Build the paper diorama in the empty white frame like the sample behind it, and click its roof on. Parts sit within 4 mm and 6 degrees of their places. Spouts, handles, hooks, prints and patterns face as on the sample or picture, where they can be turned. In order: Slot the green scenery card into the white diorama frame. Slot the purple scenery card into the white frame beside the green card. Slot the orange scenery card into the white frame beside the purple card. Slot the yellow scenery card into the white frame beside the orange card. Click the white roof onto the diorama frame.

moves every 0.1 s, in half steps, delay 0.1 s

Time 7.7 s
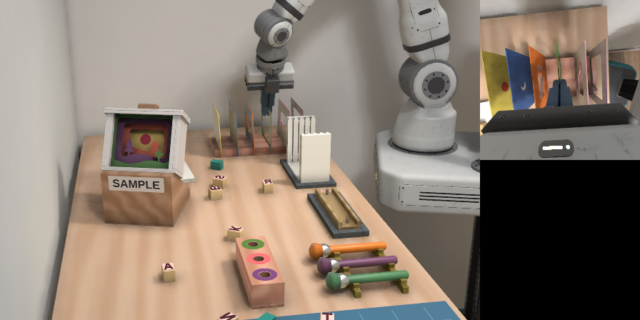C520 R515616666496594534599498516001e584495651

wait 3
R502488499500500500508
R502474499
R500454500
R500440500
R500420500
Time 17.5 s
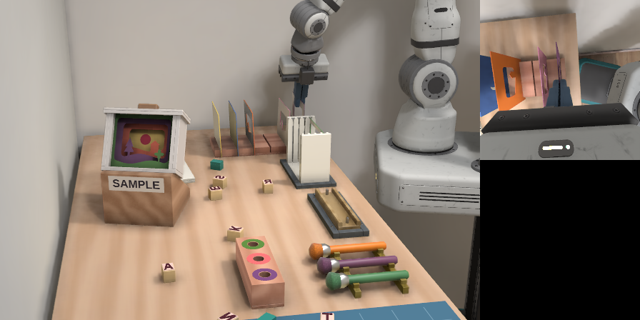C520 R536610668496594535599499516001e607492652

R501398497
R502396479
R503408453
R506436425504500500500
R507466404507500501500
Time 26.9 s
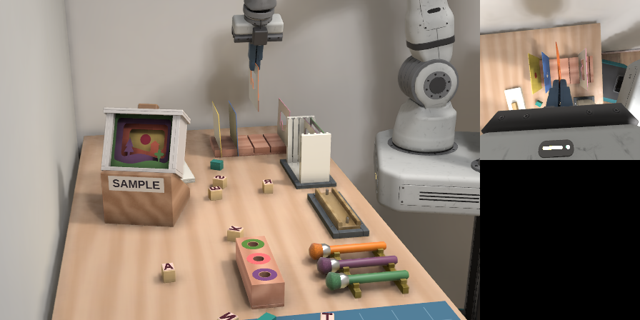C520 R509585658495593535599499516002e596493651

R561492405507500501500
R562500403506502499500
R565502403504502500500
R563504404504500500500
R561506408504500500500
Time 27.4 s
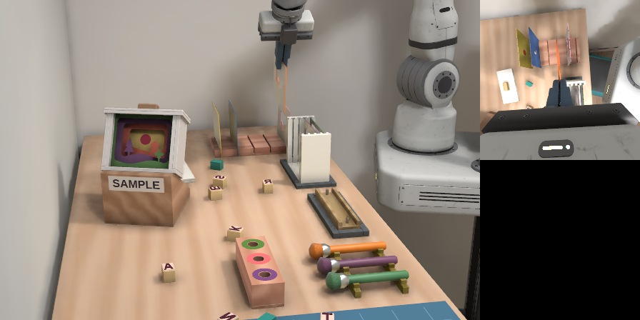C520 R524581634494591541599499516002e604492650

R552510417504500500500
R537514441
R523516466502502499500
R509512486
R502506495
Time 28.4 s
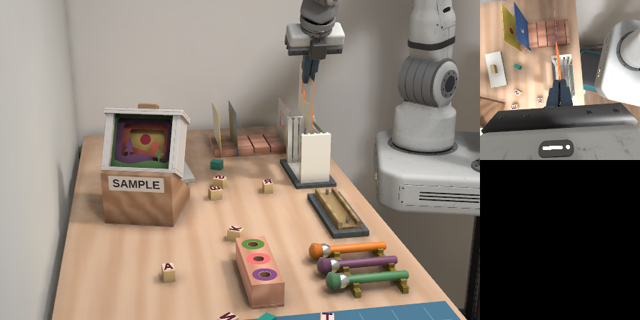C520 R535584616494589544599499515002e602492646

R502512495
R500512496498500501500
R499510498496500500500
R499510503493500499500
R499512507490500498500
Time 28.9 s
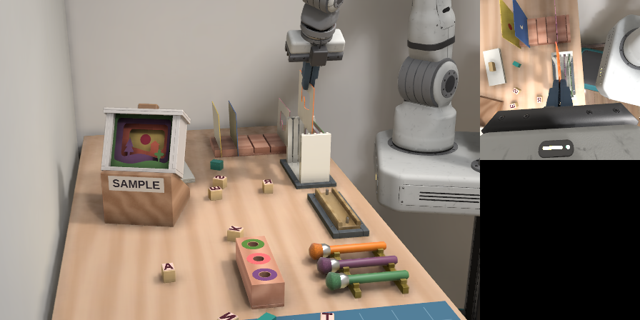C520 R535587615493590543599499516002e601492645

R500522509490500498500
R499528507490500498500
R498520505
R499508503
hold
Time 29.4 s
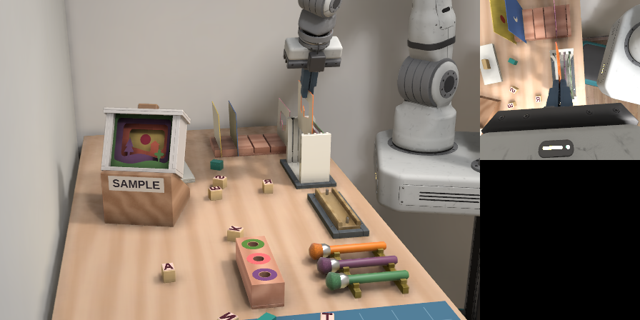C520 R535592617495593536599499516002e601492646

hold
R501518502498500501500
R499540503496500500500
R499560503
R498566501
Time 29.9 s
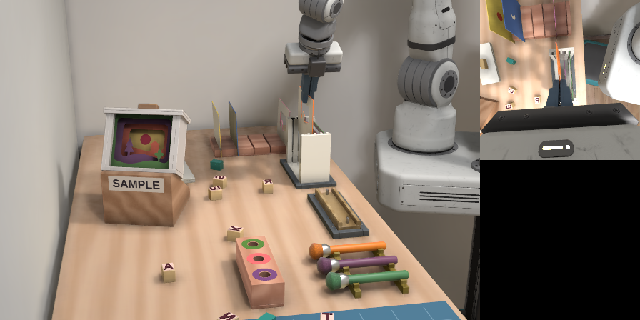C520 R535597617494593535599500516002e600492646

R499566498
R500560500
R500546500
R500528500500500500510
R500512500500500500506
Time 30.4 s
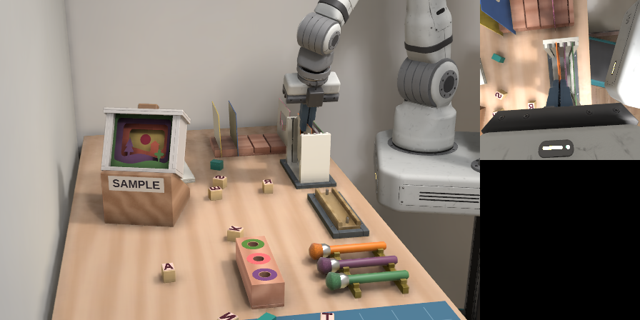C520 R535612617495594535599499516002e592494639

hold
R500500500
hold
hold
hold
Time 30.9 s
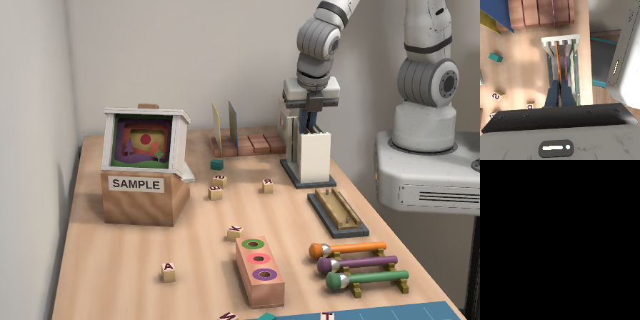C520 R535614617495594535599499516005e591494639

hold
R500488500
R500474500
R499454503
R493442508
R469448527
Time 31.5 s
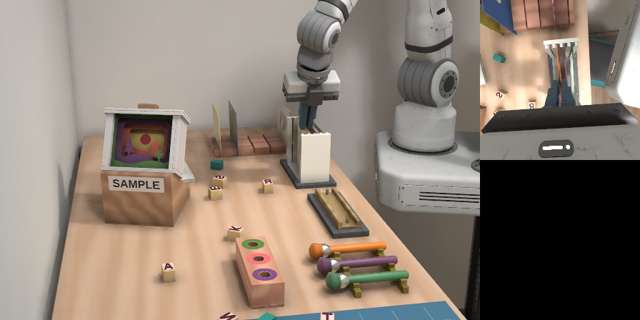C520 R535609617495594535599500516005e594494641

R442464548500500500521
R423484564
R419498569
R419506569
R417508570
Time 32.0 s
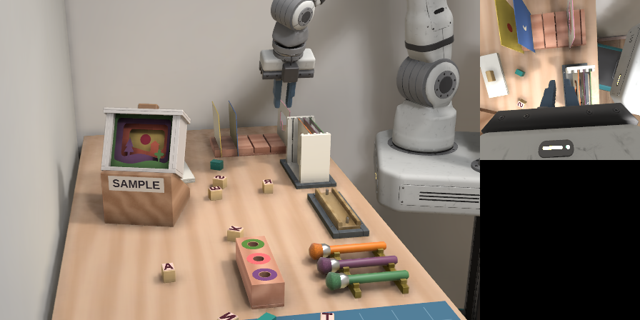C520 R521601630495594534599499516020e592494644

R417508570
R417508570
R417508570
R419508569
R425510564
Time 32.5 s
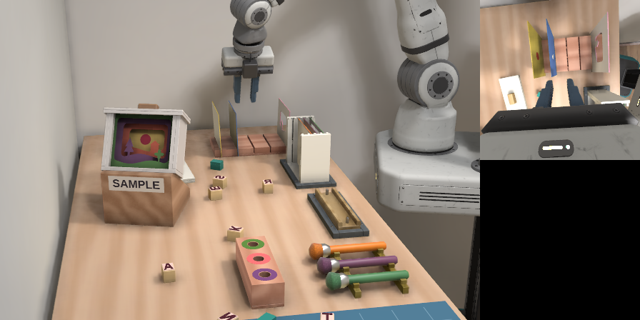C520 R500603648496594534599499516026e579497646

R434514554
R454518537
R475518522
R492510506
R498504501
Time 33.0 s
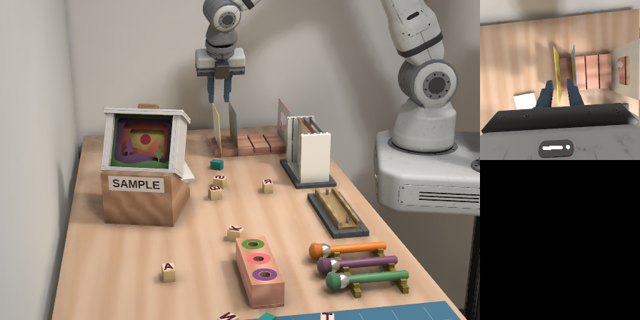C520 R486607660495594534599499516026e567501648

R500500500500500500500
hold
R500502500
R502508499
R499516498
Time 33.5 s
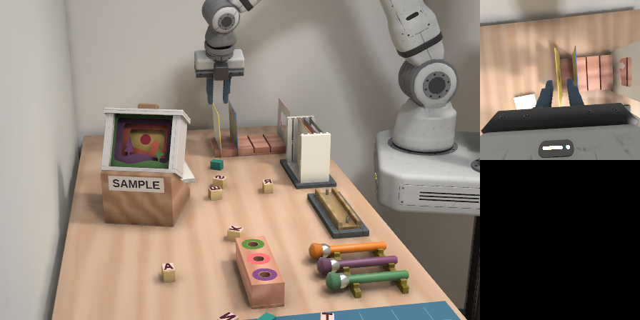C520 R486607660495594534599499516026e566501648

R499526498
R500532500
R500530500
R500522500
hold
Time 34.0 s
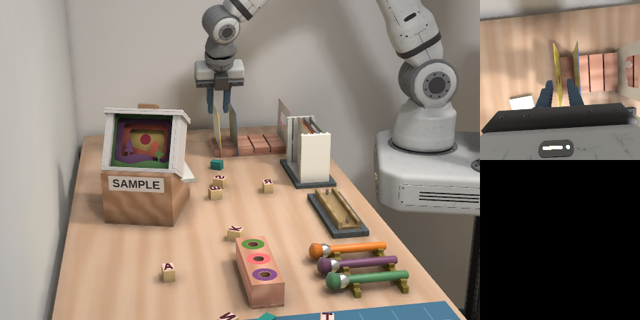C520 R486614660495594534599499516026e563503648

hold
R500500500
R500500500500500500474
hold
hold
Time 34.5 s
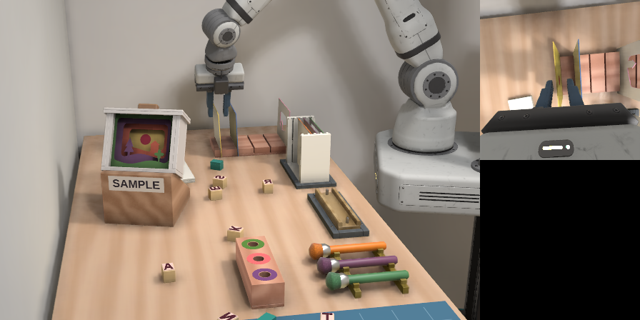C520 R486615660495594534599499516022e562503648

hold
hold
hold
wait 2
R500488500500500500508
R500472500
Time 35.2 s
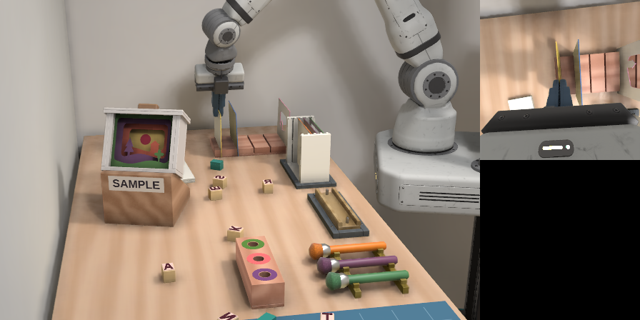C520 R486615660495594534599499516001e562503648

R500448500
R501430502
R502410499
R505398497
R520396483
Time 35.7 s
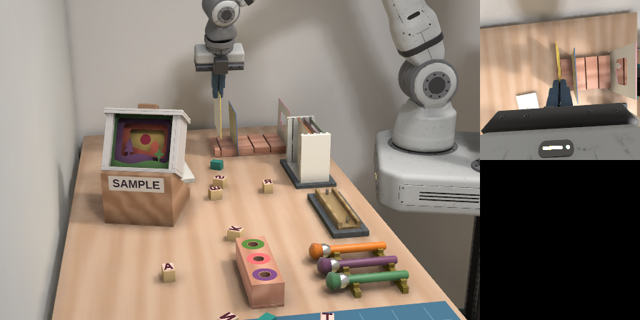C520 R486601660495594534599499516001e569500648

R537408467502500499500
R557438446504500500500
R571468432505500502500
R580488425505500502500
R582496424504500500500
